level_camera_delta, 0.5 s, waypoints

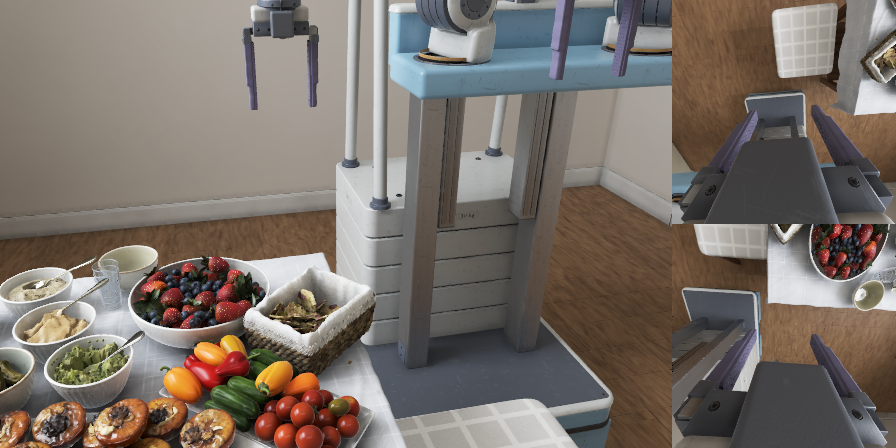R -83 221 927, 0 100 0, -98 0 -18, 80. L 332 151 804, 0 100 0, -98 0 -22, 80. Camera 491, 0 42 91, 100 0 0

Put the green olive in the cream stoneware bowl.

R532554341500558500500 L500500500
